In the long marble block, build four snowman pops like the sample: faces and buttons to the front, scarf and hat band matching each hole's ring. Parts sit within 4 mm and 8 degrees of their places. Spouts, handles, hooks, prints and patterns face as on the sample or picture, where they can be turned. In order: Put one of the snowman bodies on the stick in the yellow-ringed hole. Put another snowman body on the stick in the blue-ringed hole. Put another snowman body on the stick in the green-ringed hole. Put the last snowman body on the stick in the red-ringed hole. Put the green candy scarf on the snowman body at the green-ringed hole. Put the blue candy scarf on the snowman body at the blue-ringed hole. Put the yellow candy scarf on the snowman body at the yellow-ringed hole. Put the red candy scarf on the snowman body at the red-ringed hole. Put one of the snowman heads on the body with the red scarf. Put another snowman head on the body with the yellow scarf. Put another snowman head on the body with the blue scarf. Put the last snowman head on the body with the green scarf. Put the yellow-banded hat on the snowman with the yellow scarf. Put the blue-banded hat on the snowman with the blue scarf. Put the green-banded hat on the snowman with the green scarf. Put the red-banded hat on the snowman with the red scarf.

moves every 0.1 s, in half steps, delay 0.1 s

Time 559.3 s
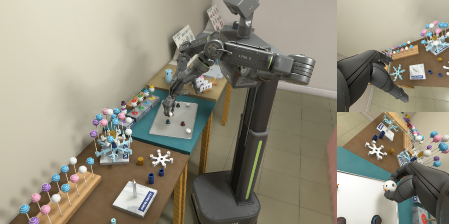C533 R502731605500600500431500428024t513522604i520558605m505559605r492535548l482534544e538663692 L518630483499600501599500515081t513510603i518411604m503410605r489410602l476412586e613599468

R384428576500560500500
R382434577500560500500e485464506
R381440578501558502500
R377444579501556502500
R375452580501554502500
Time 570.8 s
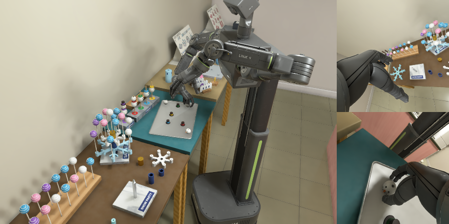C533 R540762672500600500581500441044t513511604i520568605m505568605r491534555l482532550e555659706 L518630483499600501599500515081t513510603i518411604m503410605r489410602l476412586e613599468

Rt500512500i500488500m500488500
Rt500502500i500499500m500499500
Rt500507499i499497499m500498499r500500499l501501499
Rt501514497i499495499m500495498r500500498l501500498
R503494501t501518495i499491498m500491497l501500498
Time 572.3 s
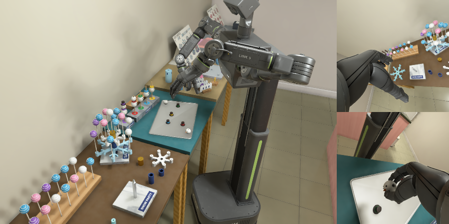C533 R535724674500600500528500404024t513522604i520558605m505558605r492534549l482533544e575627717 L518630483499600501599500515081t513510603i518411604m503410605r489410602l476412586e613599468

R449394512500586500500
R442400514498586501500
R432410517498586501500
R422420520498586501500
R411434524498586501500
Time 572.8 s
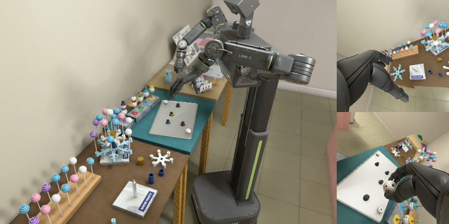C533 R523702677500600501466501406024t513522604i520558605m505558605r492535548l482534544e586615716 L518630483499600501599501515081t513510603i518411604m503410605r489410602l476412586e613599468

R402448525498586501500
R394466527500586500500
R387484528501584502500
R383508528499582503500
R384530526499578503500
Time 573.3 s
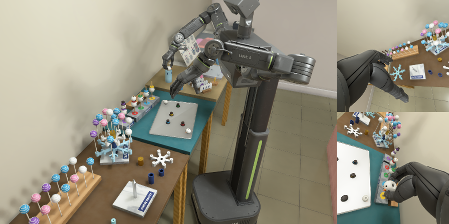C533 R500694683502600501416502445024t513522604i520558605m505558605r492535548l482534544e577613715 L518630483499600501599501515081t513510603i518411604m503410605r489410602l476412586e613599468

R388554525500576504500
R398570527500572504500
R420572524503560505500
R443564518502544503500
R469544510504526503500
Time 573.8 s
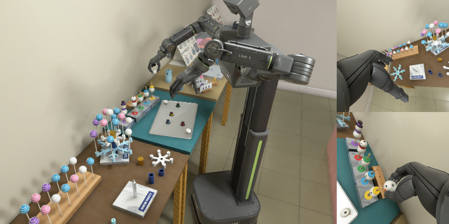C533 R479706687501600499400501493024t513522604i520558605m505558605r492535548l482534544e566636715 L518630483499600501599501515081t513510603i518411604m503410605r489410602l476412586e613599468

hold
R498508501
hold
hold
hold
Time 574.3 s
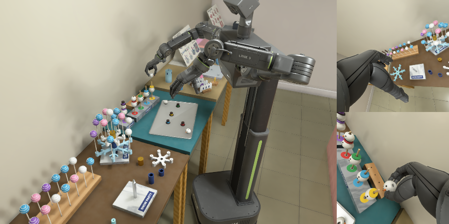C533 R476710688500600500400500501024t513522604i520558605m505558605r492535548l482534544e564640714 L518630483499600501599500515081t513510603i518411604m503410605r489410602l476412586e613599468

hold
R502514495500496500500
R502526487500494500500
R503536489
R503534494
R503528498
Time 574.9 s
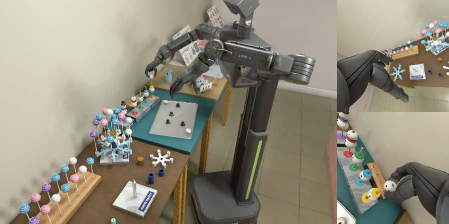C533 R476715687500600500400500499024t513522604i520558605m505558605r492535548l482534544e564644714 L518630483499600501599500515081t513510603i518411604m503410605r489410602l476412586e613599468

R502518499
R502514499
R502512499
R503514501
R503518501
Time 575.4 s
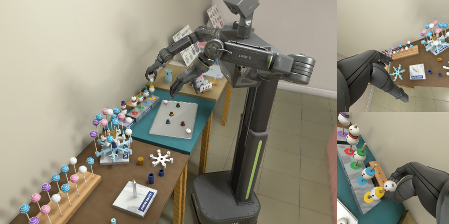C533 R476719687500600500400500499024t513522604i520558605m505558605r492535548l482534544e563646713 L518630483499600501599500515081t513510603i518411604m503410605r489410602l476412586e613599468

R503534505
R502548508
R502548508
R502540503
hold
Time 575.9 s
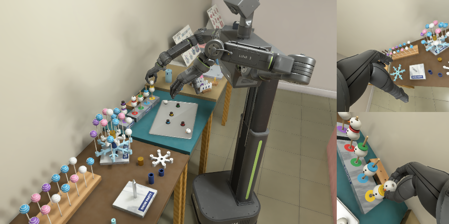C533 R476727687500600500400500499024t513522604i520558605m505558605r492535548l482534544e563651711 L518630483499600501599500515081t513510603i518411604m503410605r489410602l476412586e613599468

R503512501
hold
hold
hold
hold
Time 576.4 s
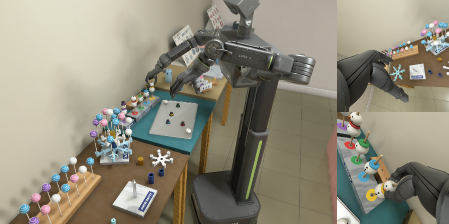C533 R476729688500600500400500499024t513521604i520558605m505558605r492535548l482534544e562652711 L518630483499600501599500515081t513510603i518411604m503410605r489410602l476412586e613599468

R501500502
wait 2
Rt500516496i499492498m500493498r500501499l500501499
Rt500510498i499495499m500496499
R502500499t500502500i500499500m500499500r500499500l500500501
Rt500499500i500501500m500501500r500499501l500499501
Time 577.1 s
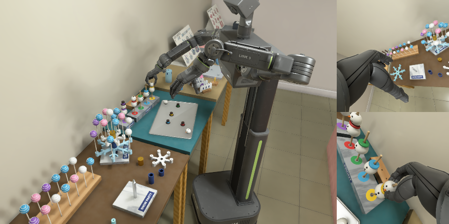C533 R476728688500600500400500499026t512520605i520558605m505559605r492535547l482534543e563652711 L518630483499600501599500515081t513510603i518411604m503410605r489410602l476412586e613599468

Rt500499500i500502500m500501500
Rt500499500i500502500m500502500
Rt500498500i500503500m500502500
Rt501492500i500507500m500508500r500500502l501500501
Rt500492500l500500503
Rt500495500m500505500r500500504l500499502
Rl500500501
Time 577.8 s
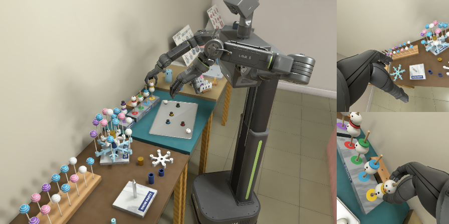C533 R476729688500600500400500499042t513512605i520566605m505567605r492534550l482534546e562652711 L518630483499600501599500515081t513510603i518411604m503410605r489410602l476412586e613599468

Rl501500501
Rr500500502
Rl500500501
Rr500500502l500500501
Rl500500501
Rl500500501
Rr500499501l500500501
Rl500500501
R503496501l500500501
R504480500500496500500l501500501
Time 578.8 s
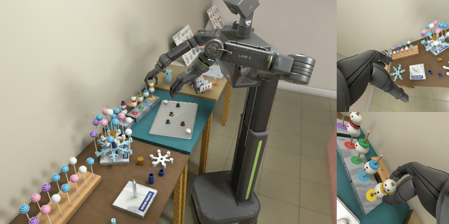C533 R476729688500600500400500499044t512511605i520567605m505568605r492534555l482533549e563652711 L518630483499600501599500515081t513510603i518411604m503410605r489410602l476412586e613599468

R506458499500492500500
R517440497500482500500
R534432495500468500500
R551450492500458500500
R565482489498450501500
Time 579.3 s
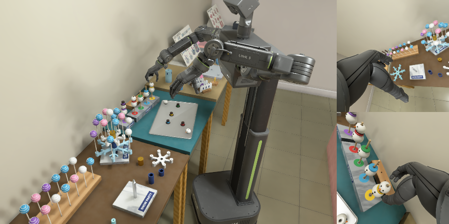C533 R479719687500600501401500486044t512511605i520567605m505568605r492533555l483533549e565640715 L518630483499600501599500515081t513510603i518411604m503410605r489410602l476412586e613599468

R571522488497442499500
R571552488499434498500
R566574491500428500500
R558588493500422500500
R551598492498420501500
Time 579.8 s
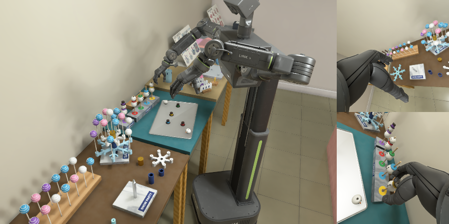C533 R493727685501600501418501443044t512511605i520567605m505568605r492533555l483533549e567639715 L518630483499600501599500515081t513510603i518411604m503410605r489410602l476412586e613599468

R543608490498418501500
R534608491498426501500
R524596494498442501500
R514572497500460500500
R508540498501478502500
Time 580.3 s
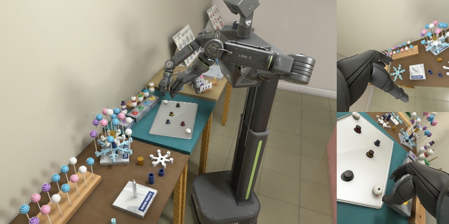C533 R501749683501600499458500409044t512511605i520567605m505568605r492533555l483533549e565660709 L518630483499600501599500515081t513510603i518411604m503410605r489410602l476412586e613599468

hold
hold
hold
hold
R500514496
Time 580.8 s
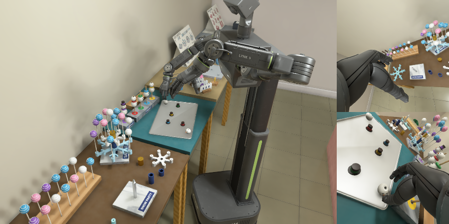C533 R501752683500600500464500407044t512511605i520567605m505568605r492533555l483533549e564662708 L518630483499600501599500515081t513510603i518411604m503410605r489410602l476412586e613599468

R497528490
R497540490
R498540492
R500536496
R501528497
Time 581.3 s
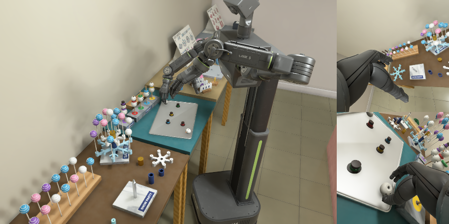C533 R500759682500600500464500407044t512511605i520567605m505568605r492533555l483533549e563669704 L518630483499600501599500515081t513510603i518411604m503410605r489410602l476412586e613599468

R502516499
hold
R503502501
hold
hold
hold
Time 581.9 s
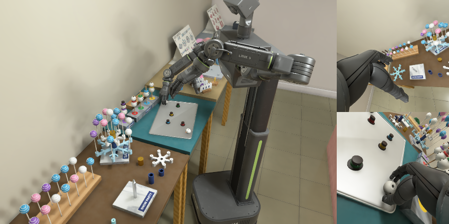C533 R500762682500600500464500407044t512511605i520567605m505568605r492533555l483533549e562671702 L518630483499600501599500515081t513510603i518411604m503410605r489410602l476412586e613599468

Rt500506500i500495500m500495500
Rt500511500i500489500m500489500
Rt500512500i500489500m500488500
Rt500504499i500498499m500498499
Rt501510498i500497499m500497499r500501498l500500499
Rt502517495i499494498m500494497r500500497l500500498
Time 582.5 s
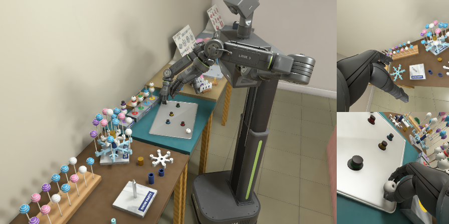C533 R501762682500600500464500407027t513520604i520559605m505560605r492534555l483533549e562671702 L518630483499600501599500515081t513510603i518411604m503410605r489410602l476412586e613599468

R500484500500504500500i499492498
R500458500500510500500t501516495i499490498m500491497r500500498l500500498e507462526
R499428503500526500500r500500498l500500498e518428545
R497400506500548500500r500500498
R492386511500568500500t501515496r500500498l500500498
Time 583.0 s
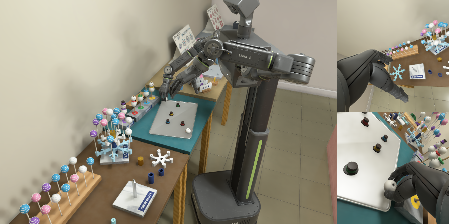C533 R500752682500600501451501413024t513522604i520558605m505559605r492533551l482533546e565660709 L518630483499600501599500515081t513510603i518411604m503410605r489410602l476412586e613599468

R488382516500582500500
R485394518498582501500r500500498l500501498
R482412517497572502500
R481430515497562502500
R479438516496558500500r499501499l500501499
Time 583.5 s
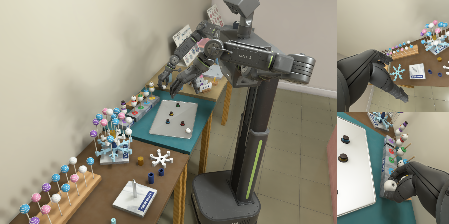C533 R496731686501600501413501451024t513522604i520558605m505558605r492533549l482534544e568637716 L518630483499600501599500515081t513510603i518411604m503410605r489410602l476412586e613599468

R475438521497564499500
R468434529498572501500
R462430539501582502500
R454428546502590503500r500501499
R447430552502594503500
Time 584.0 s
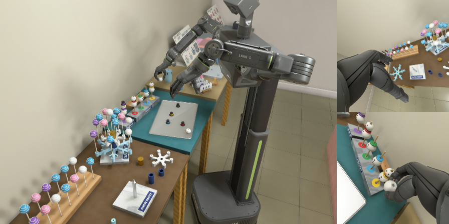C533 R489717693501600500400501504024t513522604i520558605m505558605r491535548l482535543e569630716 L518630483499600501599500515081t513510603i518411604m503410605r489410602l476412586e613599468

R441436558499596503500
R436448565501596502500
R430460571500594500500
R425476576500592500500
R420496579500588500500
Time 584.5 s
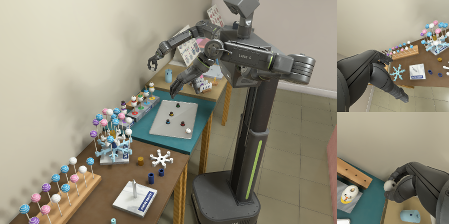C533 R474706707500600500426500567024t513522604i520558605m505558605r491535547l482535543e562642713 L518630483499600501599501515081t513510603i518411604m503410605r489410602l476412586e613599468

R429516569500576500500e414586445
R443532554500558500500
R466530533500536500500
R485520515502518499500
hold
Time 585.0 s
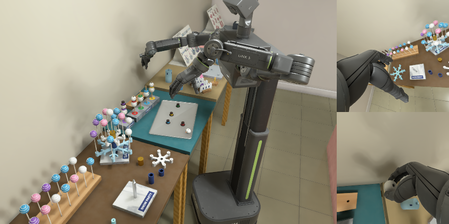C533 R462710719500600500459500591024t513522604i520558605m505558605r491535547l482535543e548655704 L518630483499600501599500515081t513510603i518411604m503410605r489410602l476412586e614599468

hold
hold
hold
hold
hold
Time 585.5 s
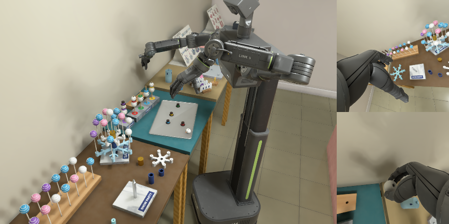C533 R462711719500600500459500591024t513522604i520558605m505558605r491535547l482535543e548655704 L518630483499600501599500515081t513510603i518411604m503410605r489410602l476412586e614599468

hold
R503500498
hold
hold
R502498499
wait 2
B500502500
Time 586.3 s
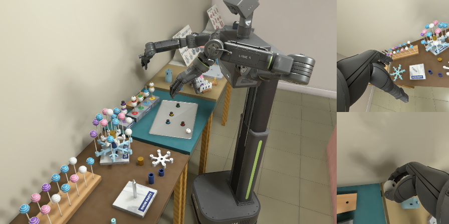C533 R462711718500600500459500591024t513522604i520558605m505558605r491535547l482535543e548655704 L518630483499600501599500515081t513510603i518411604m503410605r489410602l476412586e614599468

B501509500
B501522500
B502535500
B503546500
B503554500
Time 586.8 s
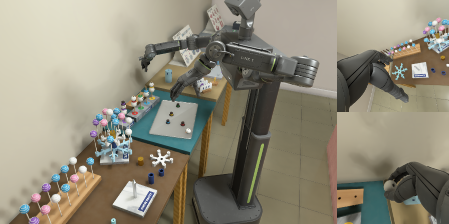C533 R464711705500600500459500591024t513522604i520558605m505558605r491535547l482535543e549655690 L519630470500600501599500515081t513510603i518411604m503410605r489410602l476412586e615599453

B503557501
B503556501
B503551500
B502543500
R501504506498500501500 B502532500
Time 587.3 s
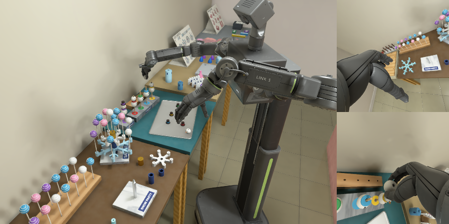C533 R466710674500600501459500591024t513522604i520558605m505558605r491535547l482535543e552655661 L522630439499600501599500515081t513510603i518411604m503410605r489410602l476412586e618599425

B501520500
hold
R500502509
hold
hold
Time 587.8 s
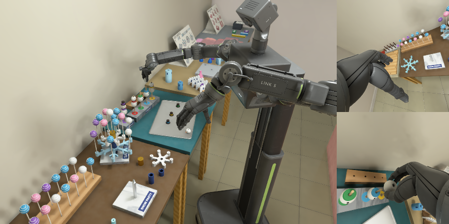C533 R467711671500600500459500591024t513522604i520558605m505558605r491535547l482535543e552655656 L523630436499600501599500515081t513510603i518411604m503410605r489410602l476412586e618598420

hold
hold
R507496496
R510498501
R509500504500502500500
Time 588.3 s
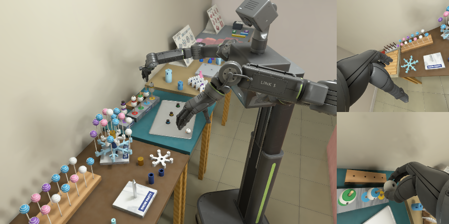C533 R467711670500600500459500591024t513522604i520558605m505558605r491535547l482535543e553655656 L523630435499600501599500515081t513510603i518411604m503410605r489410602l476412586e618599420

hold
hold
hold
hold
hold
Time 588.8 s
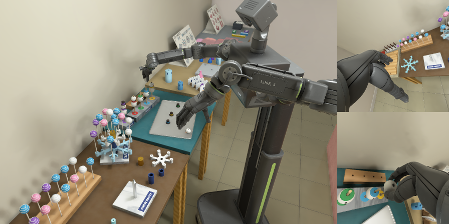C533 R468711671500600500460500592024t513522604i520558605m505558605r491535547l482535543e553655656 L522630435499600501599500515081t513510603i518411604m503410605r489410602l476412586e618599420

R503498501
R504496503
hold
hold
hold
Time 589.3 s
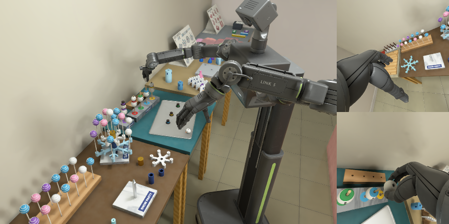C533 R468710671500600500460500592024t513522604i520558605m505558605r491535547l482535543e553655656 L523630435499600501599500515081t513510603i518411604m503410605r489410602l476412586e618599420

R496514500500498500500
R492528502
R492538502
R497536502
R500528500
R503520498
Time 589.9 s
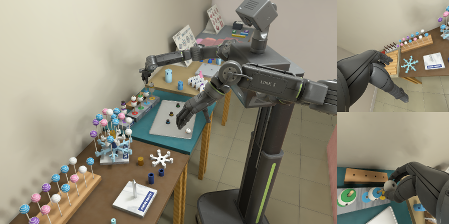C533 R466717671500600500459500591024t513522604i520558605m505558605r491535547l482535543e551658654 L522630435499600501599500515081t513510603i518411604m503410605r489410602l476412586e618599420

R503514498
R503512501
R503512501
R503518501
R503534498
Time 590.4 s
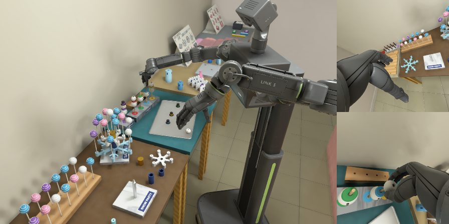C533 R466720671500600500459500591024t513522604i520558605m505558605r491535547l482535543e551659653 L523630435499600501599500515081t513510603i518411604m503410605r489410602l476412586e618599420

R503548498
R503548498
R503538501
R502524499
Rm500493499r500501499
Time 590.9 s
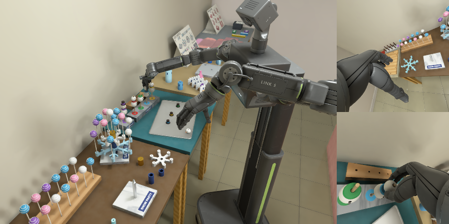C533 R466728671500600500459500591024t513522604i520557605m505558604r491535547l482535543e550663650 L523630435499600501599500515081t513510603i518411604m503410605r489410602l476412586e618599420

hold
R503502501
hold
hold
R501500502
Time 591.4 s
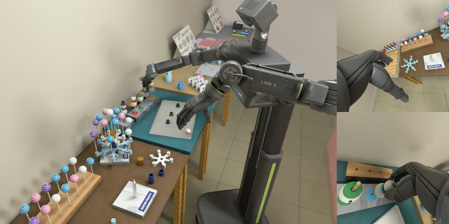C533 R467729671500600500459500591024t513522604i520557605m505558605r492536547l482535543e550663650 L523630435499600501599500515081t513510603i518411604m503410605r489410602l476412586e618599420

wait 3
R502500499t500512497i499493498m500495498
Rt500504499i500498499m500498499
Rt500499500i500501500m500501500
Rt500499500i500501500m500501500
Rt500499500i500502500m500502500
Rt500498500i500502500m500502500
Rt500495500i500506500m500506500r500499501l500499501
Rt500492500i500507500m500507500l500500502
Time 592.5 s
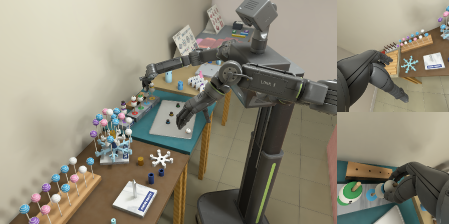C533 R466729671500600500459500591031t512518604i520561605m505562605r492536547l482535543e550663650 L523630435499600501599500515081t513510603i518411604m503410605r489410602l476412586e618599420

Rt500494500m500505500r500500504l500498504
Rr500499504l500499502
Rr500499506l501499504
hold
R503496501r500500503l501499503
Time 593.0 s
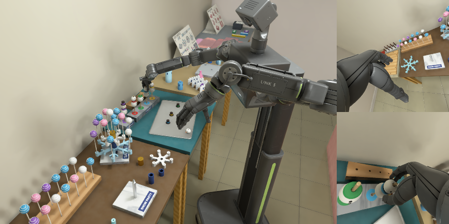C533 R466729671500600500459500591043t512511604i521567605m505568605r492534553l482533548e550663650 L523630435499600501599500515081t513510603i518411604m503410605r489410602l476412586e618599420

R503482501r500500502l500500501
R503462501l500500501
R503436501
R503418501
R503418501
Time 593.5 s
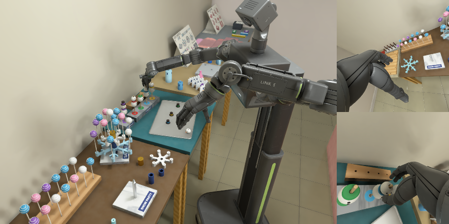C533 R467722671500600500459500591044t512511604i521567605m505568605r492534556l482533550e551659653 L522630435499600501599500515081t513510603i518411604m503410605r489410602l476412586e618599420

R502432499
R502458499
hold
hold
hold
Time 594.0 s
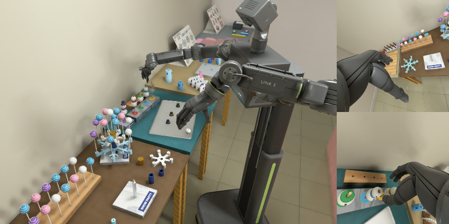C533 R466711671500600500459500591044t512511604i521567605m505568605r492534556l482533550e552656655 L523630435499600501599500515081t513510603i518411604m503410605r489410602l476412586e618599420

hold
B499502500
B496510500
B493520500
B489530501
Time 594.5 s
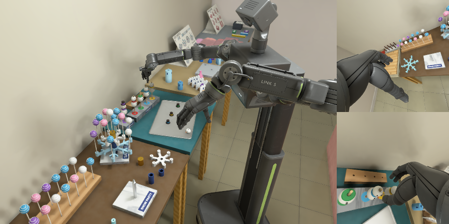C533 R468712669500600499459501591044t512511604i521567605m505568605r492534556l482533550e554656652 L524630433500600500599500515081t513510603i518411604m503410605r489410602l476412586e620599416

B485540501
B482548501
B480554501
B479558501
B478561501
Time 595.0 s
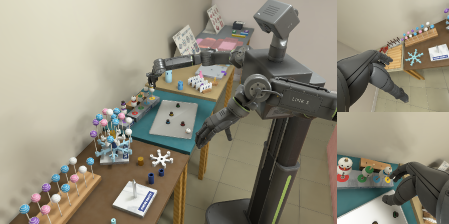C533 R482711642500600500459500591044t512511604i521567605m505568605r492534556l482533550e568656626 L539630406499600501599501515081t513510603i518411604m503410605r489410602l476412586e635599391

B477561501
B477560501
B479558501
B481554501
B483547501
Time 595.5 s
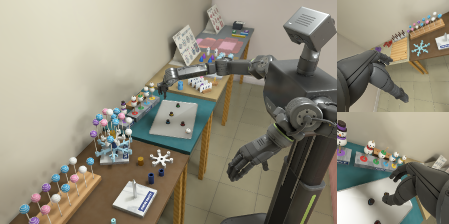C533 R498711611500600500458500591044t512511604i521567605m505568605r492534556l482533550e584656596 L557630375499600501599501516081t513510603i518411604m503410605r489410602l476412586e652599361

B485539500
B489530500
B493520500
B496509501
hold
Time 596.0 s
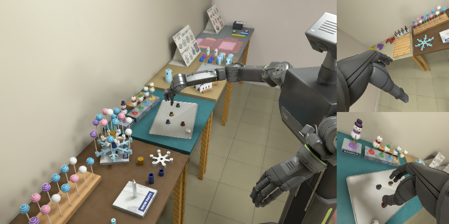C533 R506711597500600500458500591044t512511604i521567605m505568605r492534556l482533550e591656582 L564630361499600501599500516081t513510603i518411604m503410605r489410602l476412586e659598348

hold
hold
hold
hold
hold
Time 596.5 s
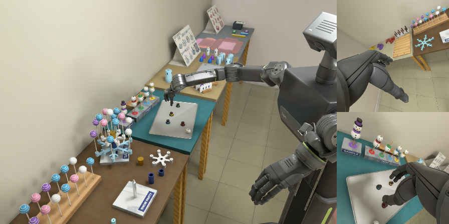C533 R505711598500600500458500591044t512511604i521567605m505568605r492534556l482533550e591656583 L564630362499600501599501516081t513510603i518411604m503410605r489410602l476412586e660599348

hold
hold
R526506497
R554518491
R585546485
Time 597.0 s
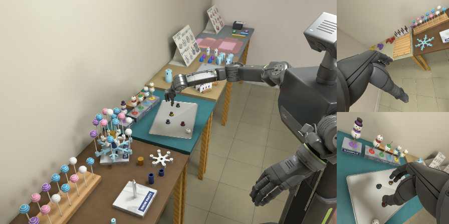C533 R509712597500600500458500591044t512511604i521567605m505568605r492534556l482533550e594655585 L563630362500600501599500516081t513510603i518411604m503410605r489410602l476412586e660599348

R601574481
R606602480499502498500
R601618481
R589630483
R575632486
